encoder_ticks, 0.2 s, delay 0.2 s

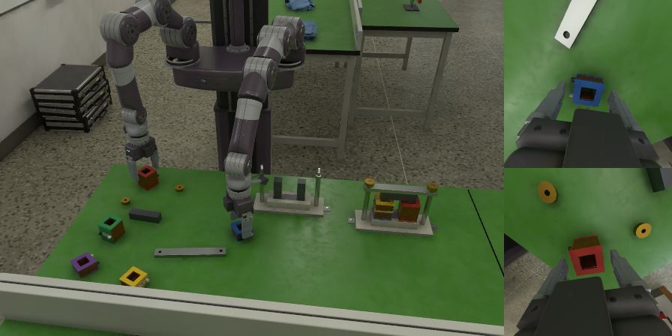R joints 20 50 32 103 -2 -5 -75, 340 -290 61, 0 0 -100, 84 -55 0, 82. L joints -12 82 10 47 0 41 -47, 566 77 41, -1 0 -100, -86 -51 1, 82. Torso joints 865. Base. Camera 1545 233 948, -81 -10 -58, -10 99 -2
2275,2614,2415,3220,2025,1989,1196,82,1908,2986,2157,2587,2052,2512,1514,82,865,0,0,2048

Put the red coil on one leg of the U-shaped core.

2276,2627,2416,3209,2027,1985,1193,82,1907,2996,2158,2581,2051,2502,1516,82,865,0,0,2048
